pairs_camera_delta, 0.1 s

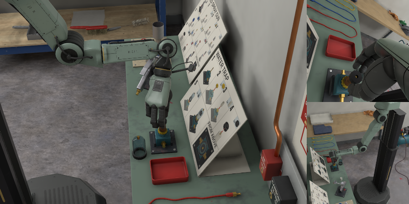R 34 64 1629, 4 76 64, -34 62 -71, 39, tips 20 27 148, 31 85 150, 8 85 150, -13 48 79. Camera 1226, -3 -76 -65

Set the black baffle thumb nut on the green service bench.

position x=+0 y=-1 z=-1 rotation rx=+1.3 ry=+14.3 rz=+13.2 grip=+1 thumb thumb_x=+0 thumb_y=+0 thumb_z=+0 index index_x=-1 index_y=+0 index_z=+0 middle middle_x=+0 middle_y=-1 middle_z=+0 ring ring_x=+0 ring_y=+1 ring_z=-1
